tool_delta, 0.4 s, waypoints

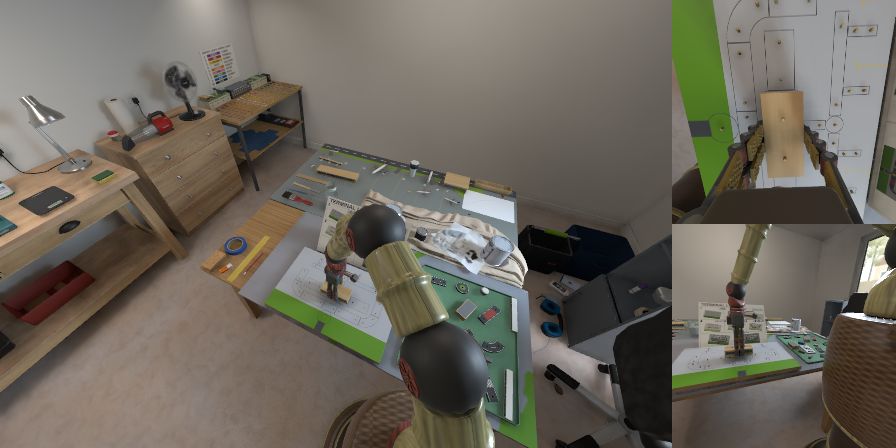R 4 975 500, 0 100 -1, 43 1 90, 55. Base. Camera 1051, 0 74 68, 100 0 0

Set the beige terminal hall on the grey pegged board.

R498501500500500500491 B500500500
